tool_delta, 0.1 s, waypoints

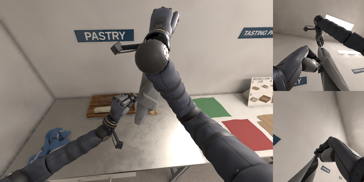R 89 80 439, 32 41 85, 7 -91 41, 0, tips 13 48 123, 23 50 126, 4 49 125, -13 47 122, -27 49 109. L -4 329 349, 75 -14 65, 8 99 13, 0, tips 15 -38 125, 17 -52 126, 6 -45 62, -10 -43 56, -22 -42 51. Base. Head -6 40. Camera 1650, 0 64 77, 100 0 0

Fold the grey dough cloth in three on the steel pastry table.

R501486502504513494500t505524488i496482492m501493496r500501500l500500500 L485498475491503500500t504467484i506531483m500500500r500500500l500500500 B499500500
